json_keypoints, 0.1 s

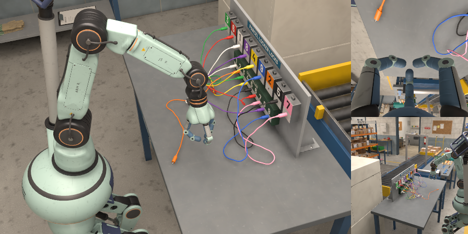R 383 -149 986, 3 -24 -97, 91 -39 13, 17, tips 0 -17 133, 15 8 132, -14 8 133. Base. Camera 67 -1109 2088, 16 70 -70, 96 -28 -6
{"arm": {"points": [379.0, -119.6, 1102.7, 365.7, -141.5, 984.0, 399.5, -156.1, 988.7], "thumb": [0.0, -16.5, 132.7], "index": [14.5, 7.8, 132.4], "middle": [-14.4, 8.4, 132.8]}, "base": [0.0, 0.0, 0.000]}

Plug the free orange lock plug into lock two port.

{"arm": {"points": [373.4, -95.7, 1087.3, 350.1, -125.5, 971.9, 386.9, -130.5, 971.7], "thumb": [0.0, -17.0, 133.2], "index": [14.4, 7.7, 132.5], "middle": [-15.0, 8.8, 132.6]}, "base": [0.0, 0.1, 0.000]}
